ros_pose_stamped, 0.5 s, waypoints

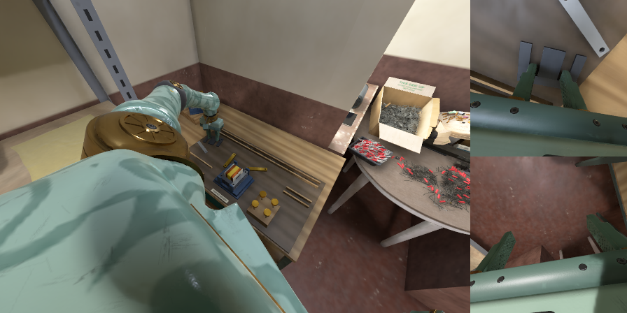R 370 -187 976, 0 -1 -100, 0 100 -1, 110. L 322 704 853, -1 0 -100, -60 80 1, 37. Base. Head 60 48. Camera 85 68 1437, 34 58 -74, 86 -51 0
right_pose: {position: {x: 0.3704, y: -0.1870, z: 0.9764}, orientation: {x: -0.001, y: 1.000, z: -0.003, w: 0.001}}
right_gripper: {position: 0.1100}
left_pose: {position: {x: 0.3224, y: 0.7042, z: 0.8531}, orientation: {x: 0.313, y: -0.950, z: -0.003, w: 0.003}}
left_gripper: {position: 0.0372}
base: {forward: 0.0000, left: 0.0000, turn_left: 0.000}
head: {pan: 1.039, tilt: 0.835}

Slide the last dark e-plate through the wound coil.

right_pose: {position: {x: 0.3700, y: -0.1872, z: 0.9770}, orientation: {x: 0.000, y: 1.000, z: 0.000, w: 0.000}}
left_pose: {position: {x: 0.3223, y: 0.7047, z: 0.8428}, orientation: {x: 0.307, y: -0.952, z: -0.004, w: 0.002}}
left_gripper: {position: 0.0002}
base: {forward: -0.0001, left: 0.0002, turn_left: -0.001}
head: {pan: 1.038, tilt: 0.835}
